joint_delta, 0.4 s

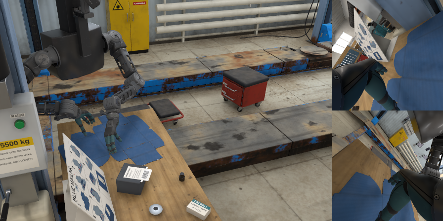R joints 22 67 -40 124 102 -72 -102, 348 -192 881, 26 25 -93, -70 71 0, 96, tips 15 -12 123, 21 106 124, 4 106 125, -13 107 122. L joints 49 -3 -64 75 21 -59 0, 575 -174 870, 35 11 -93, -48 87 -8, 96, tips 15 12 123, 21 -106 124, 4 -106 125, -13 -107 122. Torso joints 336. Base. Camera 1708 -960 1879, -60 62 -51, 71 70 1

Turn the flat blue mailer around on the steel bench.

R468498483488460543473500t500500500i500500500m500500500r500500500 L547491424438540522499500 B500500500
